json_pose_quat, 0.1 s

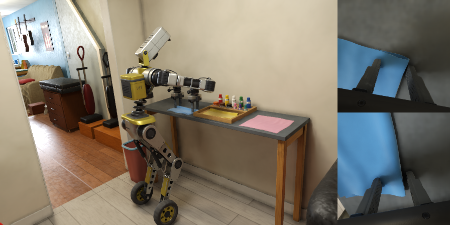R 395 -107 15, -5 -1 -100, 99 9 -5, 44. L 378 94 15, -6 0 -100, 99 9 -6, 45. Base. Camera -882 -1576 598, 55 79 -29, 80 -59 -9
{"right": {"position": [0.395, -0.107, 0.015], "rotation": [0.016, -0.675, -0.737, 0.019], "gripper": 0.044}, "left": {"position": [0.378, 0.094, 0.015], "rotation": [0.020, -0.676, -0.736, 0.019], "gripper": 0.045}, "base": [0.000, 0.000, 0.000]}

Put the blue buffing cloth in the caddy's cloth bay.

{"right": {"position": [0.396, -0.106, 0.013]}, "left": {"position": [0.379, 0.094, 0.012], "rotation": [0.019, -0.676, -0.737, 0.019]}}
